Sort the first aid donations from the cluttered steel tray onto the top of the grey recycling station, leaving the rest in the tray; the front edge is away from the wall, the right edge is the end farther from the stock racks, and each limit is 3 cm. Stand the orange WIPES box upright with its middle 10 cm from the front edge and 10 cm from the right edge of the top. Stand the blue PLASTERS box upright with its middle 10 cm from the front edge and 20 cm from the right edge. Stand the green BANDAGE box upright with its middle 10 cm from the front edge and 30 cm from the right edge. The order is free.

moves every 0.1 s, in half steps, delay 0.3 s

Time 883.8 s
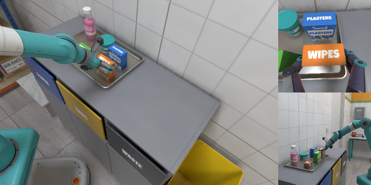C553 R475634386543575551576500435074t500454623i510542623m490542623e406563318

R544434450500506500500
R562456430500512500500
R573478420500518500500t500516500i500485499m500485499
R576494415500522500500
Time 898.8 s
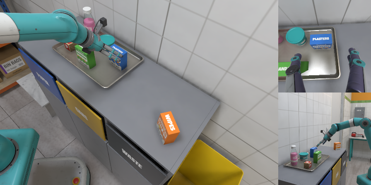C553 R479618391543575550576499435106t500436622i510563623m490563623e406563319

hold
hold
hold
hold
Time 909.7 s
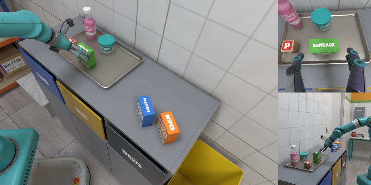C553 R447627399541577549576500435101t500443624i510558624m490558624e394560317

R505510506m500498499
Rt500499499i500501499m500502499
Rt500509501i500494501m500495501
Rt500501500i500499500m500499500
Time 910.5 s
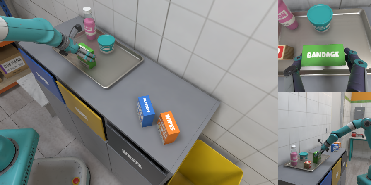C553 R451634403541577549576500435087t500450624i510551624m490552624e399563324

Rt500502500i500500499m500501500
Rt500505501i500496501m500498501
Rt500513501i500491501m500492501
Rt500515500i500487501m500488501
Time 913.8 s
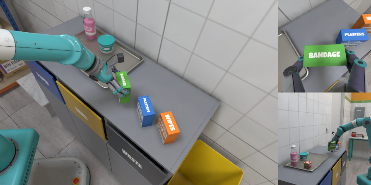C553 R495624352562577516525500403074t500456623i510544624m490544624e405561312

R501534498
R501522498
R500512500
hold
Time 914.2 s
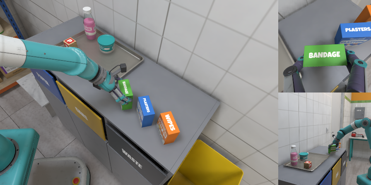C553 R497633350562577515524500403074t500456623i510544624m490544624e409562313

hold
R500500500
Rt500515499i500487500m500489500
Rt500506500i500494500m500495500
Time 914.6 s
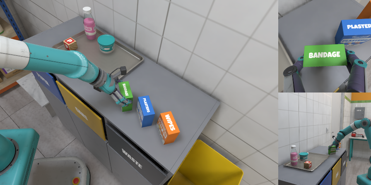C553 R498635350562577515524500403074t500456623i510544624m490544624e410563313

Rt500499500i500501500m500501500
Rt500498500i500502500m500502500
Rt500497500i500503500m500503500
Rt500497500i500504500m500504500
Rt500494500i500504500m500505500
Rt500495500m500503500
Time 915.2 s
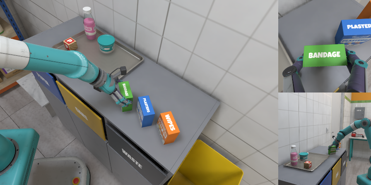C553 R498635350562577515524500403081t500453623i510548623m490548624e410563313

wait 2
Rt500498499i500502499m500502499
R490486497t500490499i500511499m500510499
R475468493t500489500i500512500m500512500
R457444490t500491500m500509500
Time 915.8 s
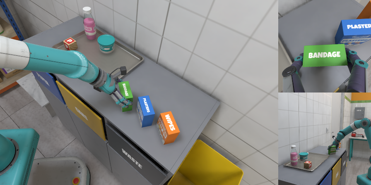C553 R498635350562577515524500403088t500448623i510550623m490551624e410563313

R450428489m500504500
R451418488
R456414488
R466422491
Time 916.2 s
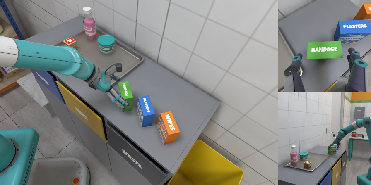C553 R493629348562577516524500403106t500437622i510562623m490562623e404561310

R474436495
R487462497
R496484499
hold
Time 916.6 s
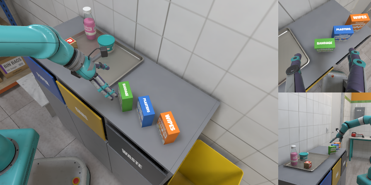C553 R484612346563576516524500403106t500436622i510563623m490563623e392558304

hold
hold
hold
hold
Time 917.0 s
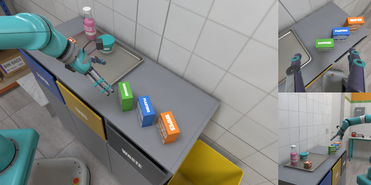C553 R482607346562577515524500403106t500436622i510563623m490563623e390558303

hold
hold
hold
hold
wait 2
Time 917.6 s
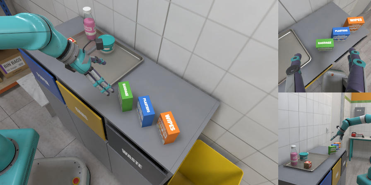C553 R482607346562577515524500403106t500436622i510563623m490563623e391558303

hold
hold
hold
hold
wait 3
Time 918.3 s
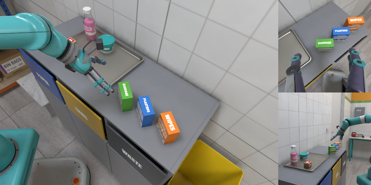C553 R482607346562577515524500403106t500436622i510563623m490563623e391558303

done
